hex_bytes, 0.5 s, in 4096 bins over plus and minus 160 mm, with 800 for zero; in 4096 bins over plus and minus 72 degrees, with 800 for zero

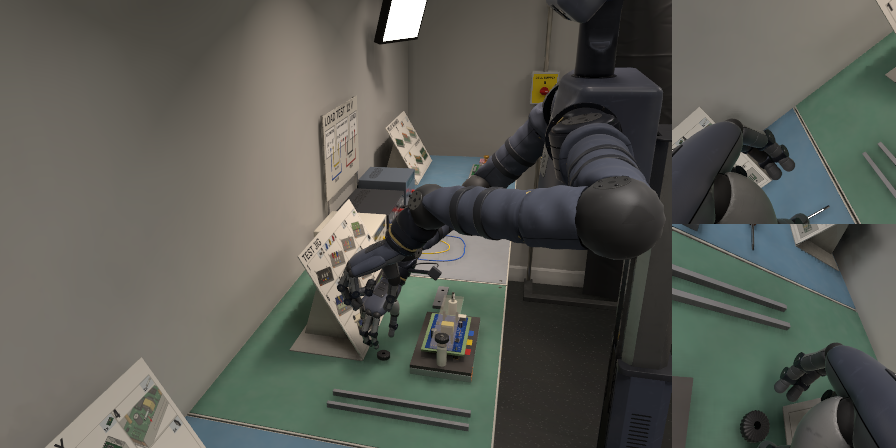R 77 761 1199, -1 100 0, -74 0 -68, 46, tips 15 17 124, 23 77 125, 6 77 125, -10 40 66, -22 39 60. L 42 510 920, 0 100 0, 95 0 -30, 40, tips 15 -19 124, 24 -74 125, 6 -75 125, -10 -40 66, -21 -39 60. Base. Camera 822, -2 36 93, 100 5 0

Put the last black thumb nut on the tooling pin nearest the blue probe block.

80A7F39848008008008698008008008008008008008008008008008008008008007FB7FC7FF80080080094B800800800800800800800800800800800800800800800800800800
